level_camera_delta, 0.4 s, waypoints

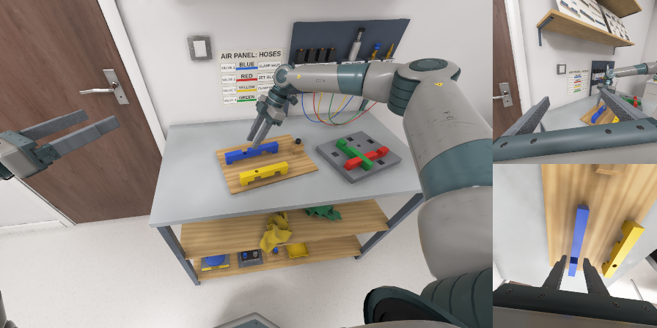R 25 492 606, -41 90 -14, 33 0 -94, 41. L -339 249 386, 50 7 86, 86 -18 -49, 128. Base. Camera 583, 0 71 70, 100 0 0

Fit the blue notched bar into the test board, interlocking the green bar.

R500548501500500501500 L500500500500500500500 B500500500
